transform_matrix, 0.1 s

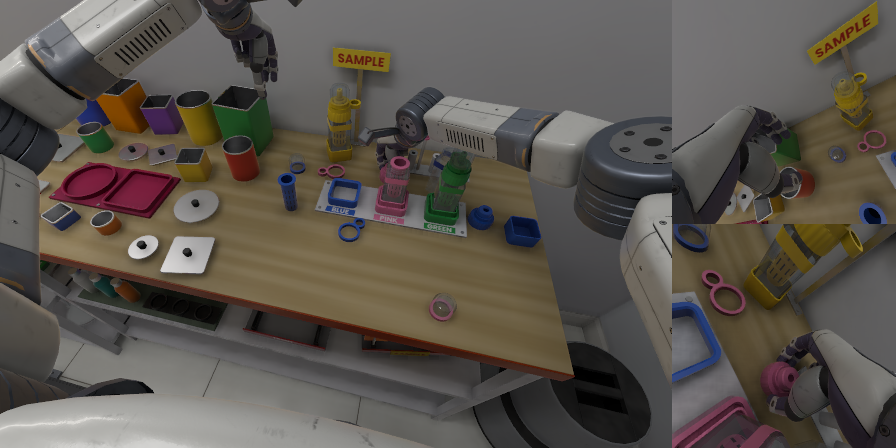R 707 16 20, -6 -14 -99, 86 49 -12, 42, tips 15 17 124, 24 75 125, 7 75 125, -10 40 63, -21 39 57. L 650 279 243, 0 1 -100, -99 -17 0, 48, tips 15 -15 124, 24 -78 125, 6 -79 125, -10 -40 66, -21 -39 59. Base. Camera 123 17 531, 60 14 -78, 23 -97 0
right matrix: -0.503 0.862 -0.061 0.707 0.860 0.492 -0.139 0.016 -0.090 -0.122 -0.988 0.020; gripper: 0.042; thumb: 0.015 0.017 0.124; index: 0.024 0.075 0.125; middle: 0.007 0.075 0.125; ring: -0.010 0.040 0.063; little: -0.021 0.039 0.057
left matrix: 0.171 -0.985 0.000 0.650 -0.985 -0.171 0.005 0.279 -0.005 -0.001 -1.000 0.243; gripper: 0.048; thumb: 0.015 -0.015 0.124; index: 0.024 -0.078 0.125; middle: 0.006 -0.079 0.125; ring: -0.010 -0.040 0.066; little: -0.021 -0.039 0.059
base: 0.000 0.000 0.000

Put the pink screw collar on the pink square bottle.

right matrix: -0.556 0.830 -0.052 0.707 0.827 0.544 -0.143 0.017 -0.090 -0.122 -0.988 0.037; gripper: 0.027; thumb: 0.018 0.052 0.113; index: 0.022 0.056 0.121; middle: 0.005 0.056 0.119; ring: -0.010 0.040 0.061; little: -0.020 0.040 0.054
left matrix: 0.171 -0.985 0.000 0.649 -0.985 -0.171 0.005 0.279 -0.005 -0.001 -1.000 0.243; thumb: 0.015 -0.015 0.125; ring: -0.010 -0.040 0.065
